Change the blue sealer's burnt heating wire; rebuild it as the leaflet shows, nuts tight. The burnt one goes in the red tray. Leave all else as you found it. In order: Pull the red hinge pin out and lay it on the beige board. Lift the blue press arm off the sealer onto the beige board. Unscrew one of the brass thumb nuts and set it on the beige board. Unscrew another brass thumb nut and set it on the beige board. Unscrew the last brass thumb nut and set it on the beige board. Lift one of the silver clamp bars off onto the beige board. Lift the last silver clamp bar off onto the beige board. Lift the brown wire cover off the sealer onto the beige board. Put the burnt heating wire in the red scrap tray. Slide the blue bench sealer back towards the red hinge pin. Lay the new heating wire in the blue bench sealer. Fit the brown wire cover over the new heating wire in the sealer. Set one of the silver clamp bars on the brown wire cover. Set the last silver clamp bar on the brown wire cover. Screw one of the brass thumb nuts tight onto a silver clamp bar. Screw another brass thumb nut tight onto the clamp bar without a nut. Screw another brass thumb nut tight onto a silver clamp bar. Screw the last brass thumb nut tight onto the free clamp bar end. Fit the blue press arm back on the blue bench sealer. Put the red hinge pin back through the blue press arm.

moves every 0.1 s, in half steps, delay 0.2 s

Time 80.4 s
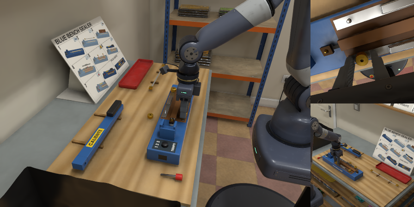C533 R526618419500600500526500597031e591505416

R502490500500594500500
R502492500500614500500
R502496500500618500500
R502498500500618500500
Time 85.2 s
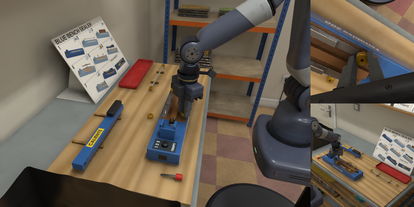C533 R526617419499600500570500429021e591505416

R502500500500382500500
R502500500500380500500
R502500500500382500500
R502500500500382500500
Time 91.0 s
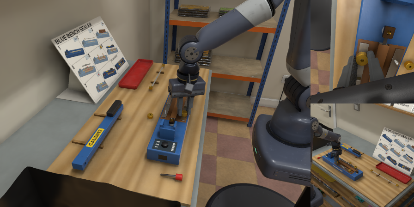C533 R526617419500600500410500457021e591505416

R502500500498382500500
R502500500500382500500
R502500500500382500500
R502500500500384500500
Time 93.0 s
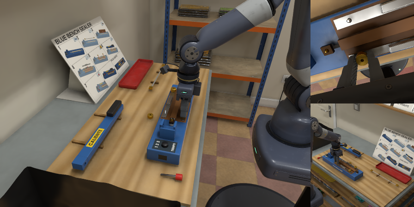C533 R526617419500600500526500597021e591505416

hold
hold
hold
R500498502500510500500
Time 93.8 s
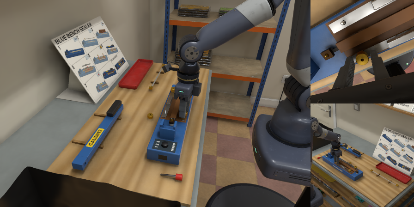C533 R526616419500600500559500581031e592505416

R500498500500618500500
R502500502500616500500
R502500502500618500500
R500500500500618500500
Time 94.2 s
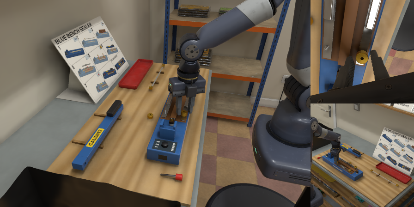C533 R526616419500600500600500504031e592505416

R500498500500616500500
R502500502500618500500
R502504502500618500500
R502508500500608500481
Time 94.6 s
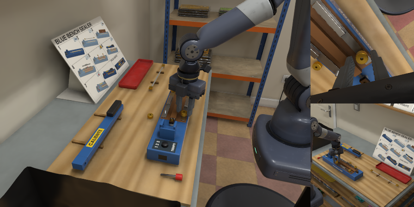C533 R526616419500600500566500424031e592505416

R500506500500570500500
hold
R502500500
R502500500500492500500
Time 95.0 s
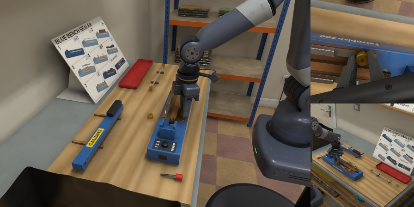C533 R526617419500600500519500402021e591505416

R502500500500450500500
R502500500500406500500
R502500500500386500500
R502500500500382500500
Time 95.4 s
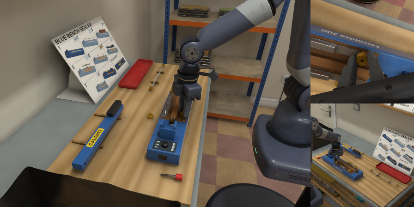C533 R526617419500600500553500415021e591505416

R502500500500380500500
R502500500500382500500
R502500500500382500500
R502500500500384500500
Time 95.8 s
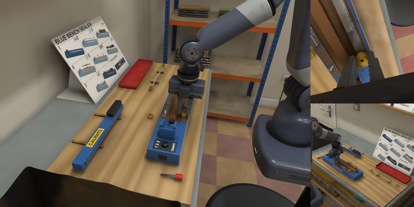C533 R526617419500600500599500489021e591505416

R502500500500384500500
R502500500500382500500
R502500500500384500500
R502498500500390500500
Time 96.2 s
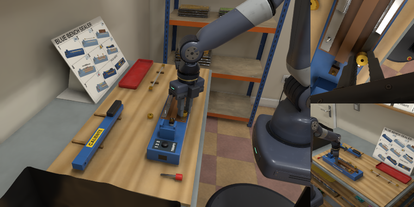C533 R526617419500600500571500570021e591505416

R502496500500432498500
R502492500
R502492500498496500500
hold
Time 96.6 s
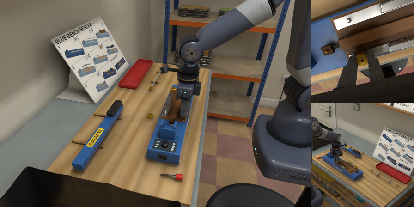C533 R526616419501600500526499597021e591505416

hold
R502498500500502500500
hold
hold
R500480500500514500500
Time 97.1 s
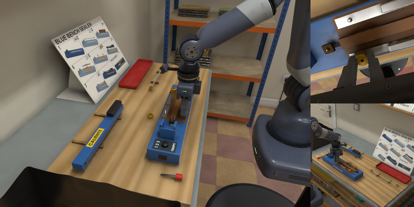C533 R526616419500600500526500597021e592505416

R492462502500534500500
R474468503500564500500
R454484504500592500500
R444494505500604500500
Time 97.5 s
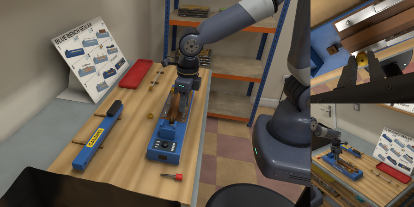C533 R523611419500600500551500586021e593505416

R442498505500606500500
R444504505500606500500
R444506503500608500500
R446512502500608500500
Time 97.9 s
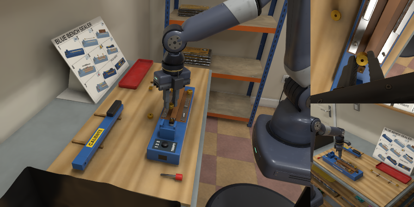C533 R509611420501600500599500513021e583509417

R446518504500608502500
R450526504502608502500
R458532504500606500500
R470542503500606500500
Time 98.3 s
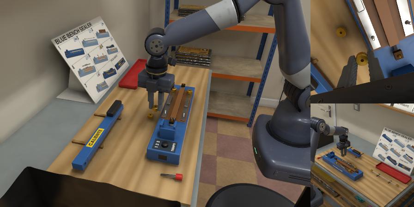C533 R498615421500600500583500444021e572515417

R480550503500608500500
R490552500500600502500
R498550500500586502500
R502540500500550500500
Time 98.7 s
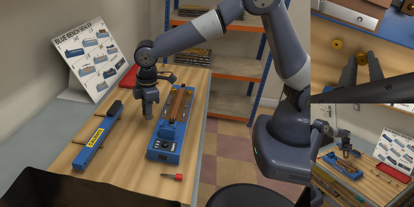C533 R493625421500600500518500402021e564521418

R504528502500518500500
R502514502
hold
hold
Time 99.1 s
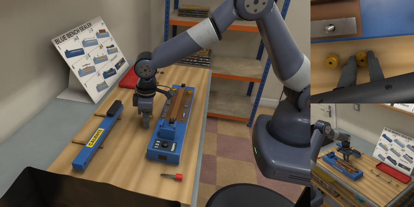C533 R493631421500600500495500400021e561523418

R502502502500498500513
R502500502
hold
R502498500500500500500
hold
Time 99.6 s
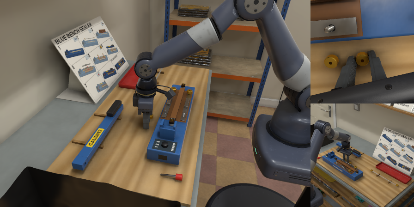C533 R493632421500600500496500400034e561524418

hold
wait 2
R502478502500508500500
R502456502500520500500
R504438504500554500500
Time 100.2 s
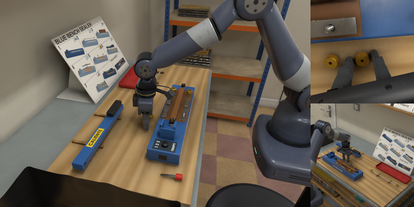C533 R493630421500600500493500400034e562523418

R510434508500586500500
R521436517500600500500
R531446527500602500500
R542458536500606500500
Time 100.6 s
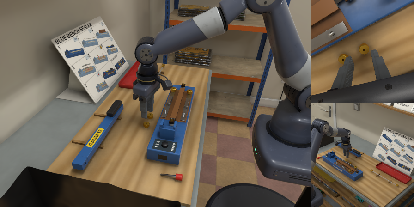C533 R495617423500600500442500419034e569517418

R548470542500606500500
R550484546500604500500
R552492546500604500500
R554494546500602498500
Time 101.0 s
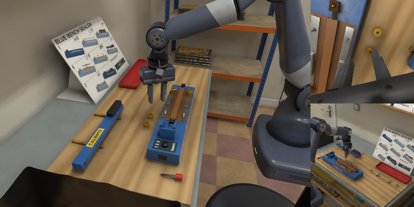C533 R505610431500600500401500486034e578511421

R554494548500604498500
R552496548502604500500
R552496548502604500500
R554494546500602500500
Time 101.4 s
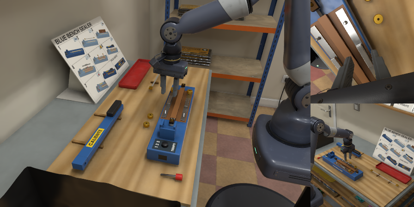C533 R516609442500600500420500561034e587507424

R554494546500604500500
R554494548500604500500
R550496546500598498500
R544496538502568498500
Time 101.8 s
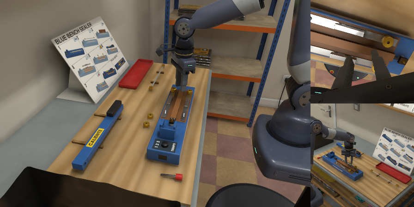C533 R528608452499600500487500599034e595505426

R535498530502536498500
R521498517500516500500
hold
hold
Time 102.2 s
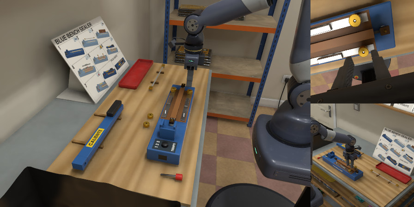C533 R536608458500600500523500597034e599503427

hold
R502514500
R502530500
R502534500
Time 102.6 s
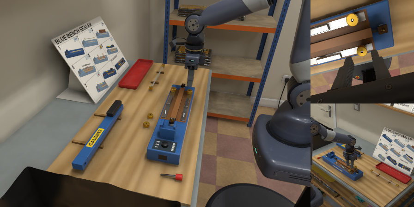C533 R536609458500600500523500597034e598504427

R502532498
R502528498
R502522500
R502510500
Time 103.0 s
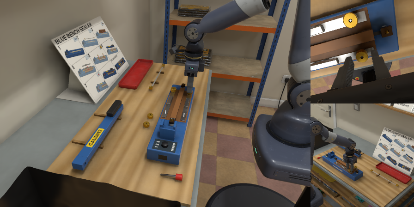C533 R536616458500600500522500597034e595505429

R502502500
hold
R502500500500500500478
hold
hold
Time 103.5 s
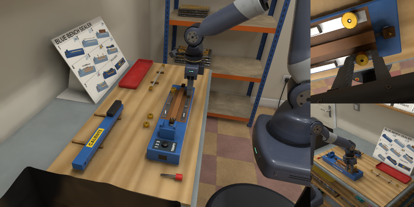C533 R536618458500600500522500597034e594505429

hold
hold
hold
hold
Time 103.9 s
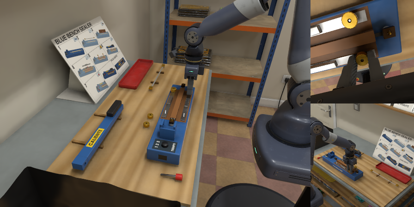C533 R536618458500600500522500597021e594505429

hold
R500498500500450500500
R500498500500400500500
R500498500500384500500
R500498500500384500500
R500498500500382500500
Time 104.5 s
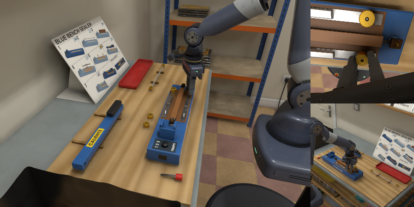C533 R536618458500600500455500589021e594505429

R500498500500380502500
R500498500500380502500
R500498500500382500500
R500498500500384500500
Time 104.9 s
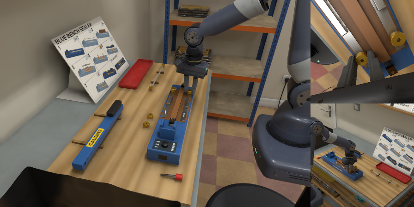C533 R536618458500600500405500530021e594505429

R502498500498384500500
R502498500498382500500
R502498500500380500500
R502498500500384500500
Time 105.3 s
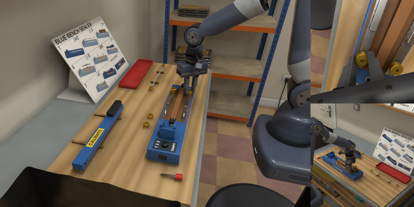C533 R536618458500600500417500444021e594505429

R502498500500382500500
R502498500498380500500
R502498500498382500500
R502498500500384500500
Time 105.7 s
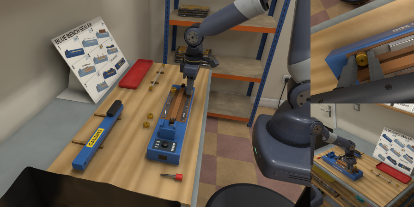C533 R536618458500600500492500400021e594505429

R502498500500382500500
R502498500498382500500
R502498500498382500500
R502498500500382500500
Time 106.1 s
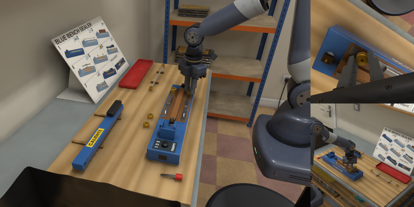C533 R536618457500600500573500431021e594505429

R502498502500382500500
R502498502500382500500
R502498502500382500500
R502498502500380500500
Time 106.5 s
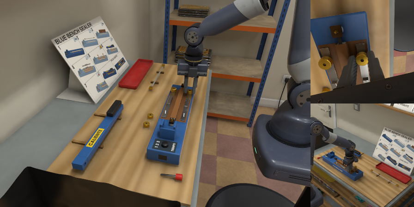C533 R536618457500600500599500513021e594505429

R500498500500388500500
R500498500500430500500
hold
hold
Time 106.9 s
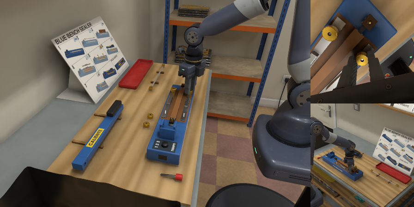C533 R536618457500600500564500577021e594505429

hold
R500498502500500500510
R500498502500500500509
R502500500
hold
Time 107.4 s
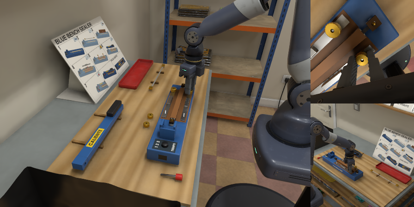C533 R536618458500600500563500578029e594505429

R502496500500526500500
R502492500500574500500
R502492500500606500500
R500496500500618500500
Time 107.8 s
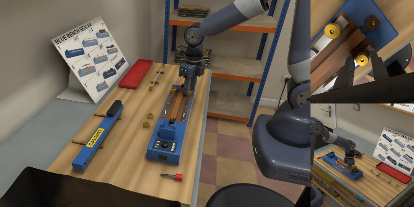C533 R536617458500600500574500567030e594505429

R500498500500618500500
R502498500500616500500
R502498500500616500500
R500500500500618500500
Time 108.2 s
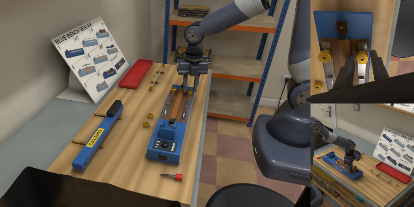C533 R536616457500600500599500485030e595505429

R500500500500618500500
R502500500500616500500
R502500500500620500500
R500500502500618500500
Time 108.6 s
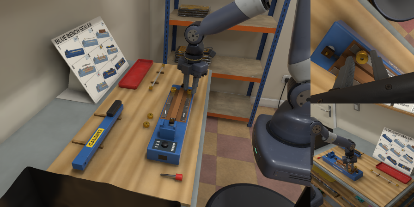C533 R536616457500600500550500414030e595505429

R500498500500618500500
R502498500500618500500
R502500500500618500500
R502500500500618500500
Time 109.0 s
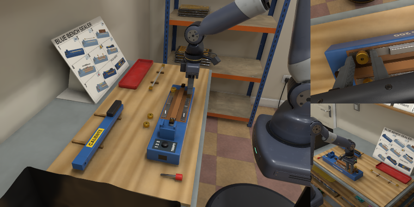C533 R536616457500600500464500407030e595505429

R500500500500618500500
R500498500500620500500
R502498502500618500500
R502500502500618500500
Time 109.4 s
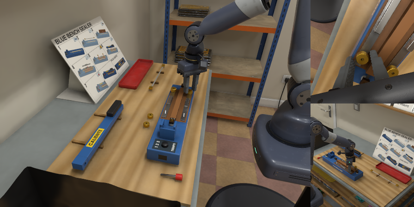C533 R536616457500600501405500470030e595505429

R502500500500618500500
R500500500500620500500
R500498500500618500500
R502498500500618500500
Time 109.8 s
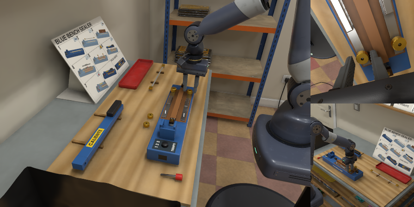C533 R536616458500600500417500556030e595505429

R502502500502616500500
R502506500502618500500
R500508500500592500481
R500504500500542500500
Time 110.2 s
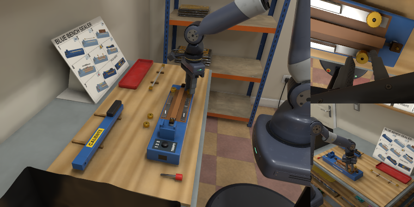C533 R536617458501600500492500600030e594505429

hold
hold
R502498500500500500500
hold
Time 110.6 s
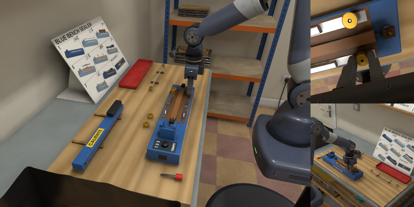C533 R536618458501600500522500598022e594505429

R502498500500474500500
R502498500500426500500
R502498500500392502500
R502498500500384502500
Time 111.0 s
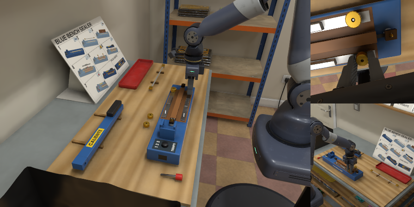C533 R536618458501600500486500599021e594505429

R502498500500382500500
R502498500500380500500
R502498500500382500500
R502498500500382500500
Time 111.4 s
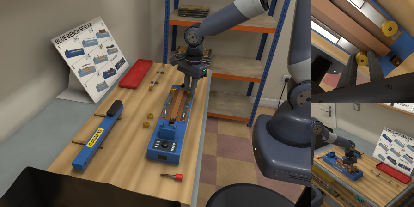C533 R536618458500600500420500560021e594505429

R502498500500380500500
R502498500500382500500
R502498500500382500500
R502498500500384500500
